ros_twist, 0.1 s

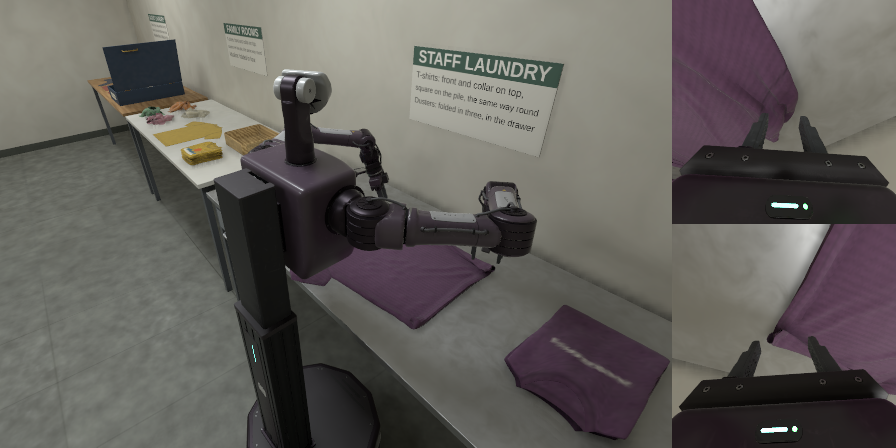R 579 -265 898, 24 10 -97, -48 87 -3, 68. L 638 264 887, 20 -25 -95, 81 59 1, 44. Base. Camera -429 -747 1693, 52 66 -54, 77 -64 -4

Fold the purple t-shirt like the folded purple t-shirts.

right_twist: {linear: {x: 0.025, y: 0.014, z: -0.011}, angular: {x: -0.10, y: 0.07, z: 0.63}}
right_gripper: {position: 0.068}
left_twist: {linear: {x: 0.019, y: -0.009, z: -0.015}, angular: {x: 0.10, y: 0.08, z: -0.19}}
left_gripper: {position: 0.044}
cmd_vel: {linear: {x: 0.000, y: 0.000}, angular: {z: 0.00}}
